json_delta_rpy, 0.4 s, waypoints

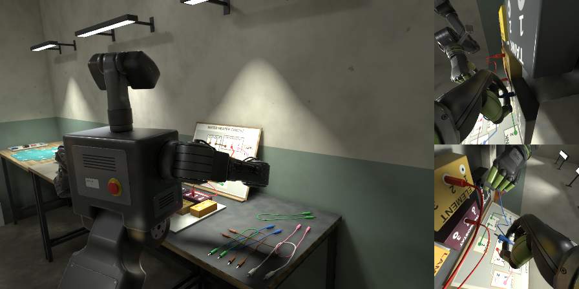R 510 66 161, 85 -26 -46, 34 93 10, 1, tips 18 34 107, 19 55 108, 7 45 63, -10 43 56, -22 42 51. L 505 205 62, 70 -48 -53, 50 86 -12, 0, tips 17 -36 106, 18 -57 109, 7 -45 63, -10 -43 56, -22 -42 51. Base. Camera -566 -607 564, 87 46 -21, 46 -89 -4

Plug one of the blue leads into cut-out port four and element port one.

{"right": {"position": {"x": -6.0, "y": 20.0, "z": -3.7}, "rotation": {"roll": 3.5, "pitch": 8.7, "yaw": 14.7}, "grip": 0.00, "thumb": {"thumb_x": 1.0, "thumb_y": 8.5, "thumb_z": -3.5}, "index": {"index_x": 1.9, "index_y": -9.7, "index_z": -6.0}, "ring": {"ring_x": -0.3, "ring_y": -0.5, "ring_z": -0.2}, "little": {"little_x": 0.5, "little_y": 0.0, "little_z": 0.3}}, "left": {"position": {"x": -0.1, "y": 0.3, "z": -2.4}, "rotation": {"roll": -0.1, "pitch": 0.0, "yaw": 0.0}, "grip": 0.13, "thumb": {"thumb_x": 0.6, "thumb_y": 11.2, "thumb_z": 1.9}, "index": {"index_x": -1.2, "index_y": -11.1, "index_z": -0.5}, "middle": {"middle_x": 0.0, "middle_y": 1.0, "middle_z": 5.0}, "ring": {"ring_x": -0.1, "ring_y": 0.9, "ring_z": 3.0}, "little": {"little_x": 0.0, "little_y": 2.0, "little_z": 3.0}}}
